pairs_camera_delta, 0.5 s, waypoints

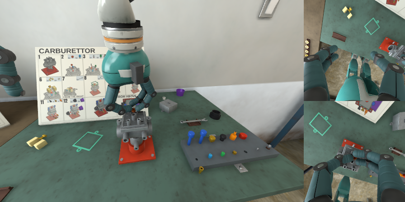R -49 22 264, -4 75 66, 82 -35 45, 1, tips 0 -11 130, 12 5 129, -12 10 131. L -271 -11 145, 0 87 48, 88 -23 42, 80, tips 0 49 146, 12 -48 146, -12 -48 146. Base. Head -9 29. Camera 281, 0 -88 -48

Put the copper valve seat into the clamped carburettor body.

R: position x=+0 y=+2 z=+0 grip=-1 thumb thumb_x=+0 thumb_y=+4 thumb_z=-2 index index_x=+0 index_y=+0 index_z=+0 middle middle_x=+0 middle_y=-6 middle_z=-4 | L: position x=-1 y=+0 z=+0 rotation rx=-0.1 ry=-0.2 rz=-0.8 grip=+1 thumb thumb_x=+0 thumb_y=+0 thumb_z=+0 index index_x=+0 index_y=+0 index_z=+0 middle middle_x=+0 middle_y=+0 middle_z=+0 | base forward=+0 left=+0 turn_left=+0.0 | head pan=+0.1 tilt=-0.1
